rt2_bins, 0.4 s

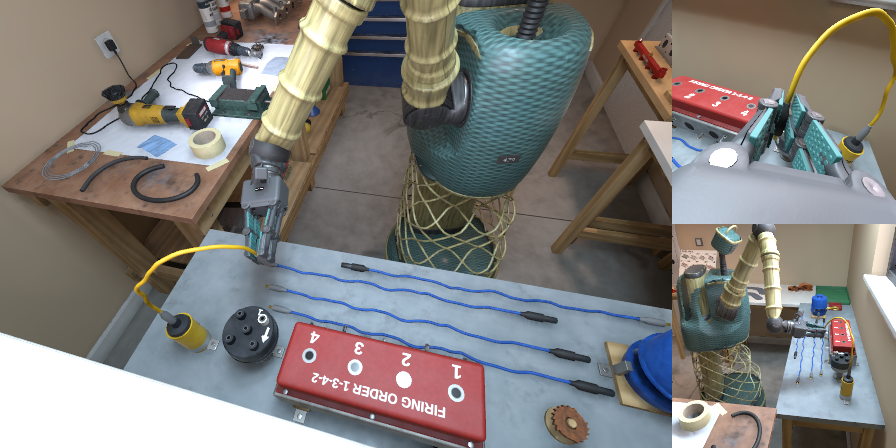R 556 -615 1066, 98 0 -22, -4 -99 -15, 13. Base. Camera 868 -440 1536, -61 -6 -79, 1 100 -8

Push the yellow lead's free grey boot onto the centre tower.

0 194 103 145 113 110 123 255 128 128 128
